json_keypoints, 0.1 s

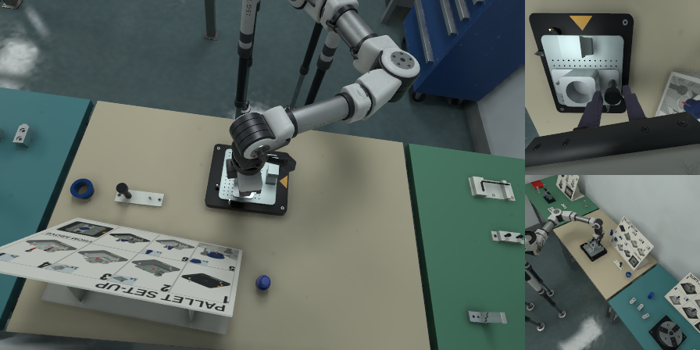R 762 -104 101, 0 1 -100, 97 23 0, 34. Base. Camera 1048 -114 777, -42 7 -90, -8 99 11
{"arm": {"points": [762.2, -104.1, 221.0, 735.7, -109.7, 101.0, 788.3, -97.3, 100.9]}, "base": [0.0, 0.0, 0.000]}

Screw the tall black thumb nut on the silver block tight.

{"arm": {"points": [762.1, -103.5, 221.3, 752.3, -106.2, 101.3, 771.5, -100.4, 101.3]}, "base": [-0.1, 0.0, 0.000]}
